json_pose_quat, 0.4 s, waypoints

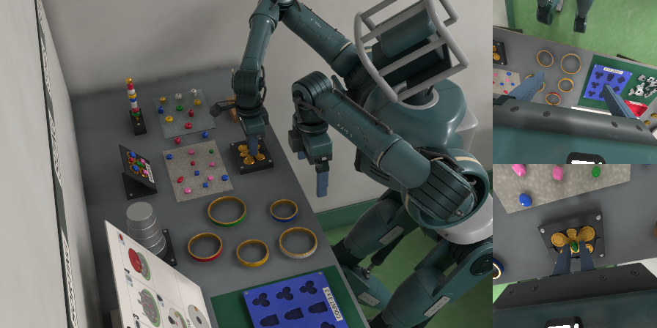R 371 -197 34, -1 0 -100, 1 -100 0, 17. L 324 138 230, 0 0 -100, 0 100 0, 110. Base. Camera 675 1144 1227, -15 -72 -67, -96 26 -6
{"right": {"position": [0.371, -0.197, 0.034], "rotation": [0.002, 1.000, 0.003, -0.003], "gripper": 0.017}, "left": {"position": [0.324, 0.138, 0.230], "rotation": [0.000, 0.000, -1.000, 0.001], "gripper": 0.110}, "base": [0.000, 0.000, 0.000]}

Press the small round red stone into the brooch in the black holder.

{"right": {"position": [0.402, -0.201, 0.051], "rotation": [0.001, 1.000, 0.003, -0.002], "gripper": 0.023}}
